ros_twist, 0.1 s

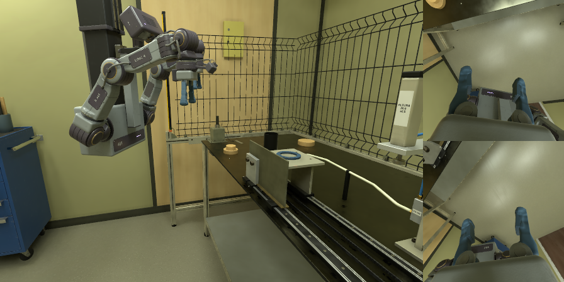R 450 -238 1241, 0 0 -100, 0 -100 0, 72. L 377 132 1280, 0 0 -100, 0 -100 0, 72. Base. Camera 677 -942 1294, -20 95 -25, 98 21 -1

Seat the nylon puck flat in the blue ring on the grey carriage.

right_twist: {linear: {x: 0.000, y: 0.000, z: 0.000}, angular: {x: 0.00, y: 0.00, z: 0.00}}
right_gripper: {position: 0.072}
left_twist: {linear: {x: 0.000, y: 0.000, z: 0.000}, angular: {x: 0.00, y: 0.00, z: 0.00}}
left_gripper: {position: 0.072}
cmd_vel: {linear: {x: -0.028, y: 0.059}, angular: {z: -0.58}}
